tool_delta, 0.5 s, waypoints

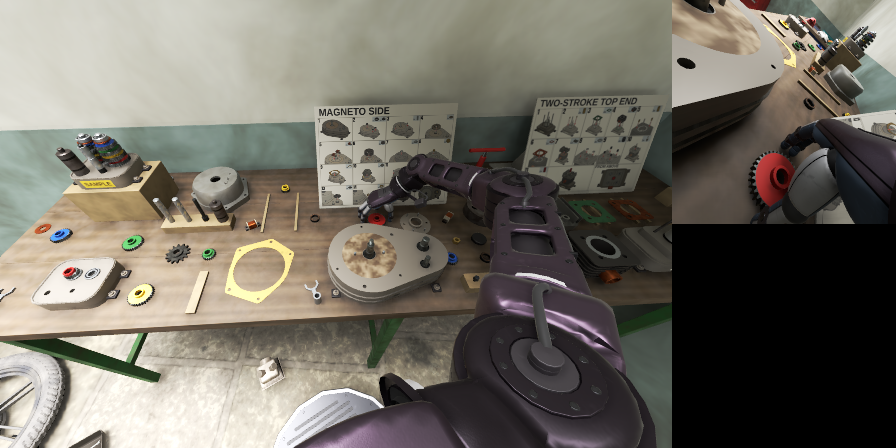R 123 544 498, 0 100 0, -100 0 2, 72, tips 12 -3 104, 20 82 105, 5 81 105, -8 34 56, -17 33 50. Base. Head -29 49. Camera 556, 0 75 66, 100 0 0

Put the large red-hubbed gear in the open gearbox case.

R501500501500500500486t500509500i500491500m500493501r500500500l500500500 B500500500
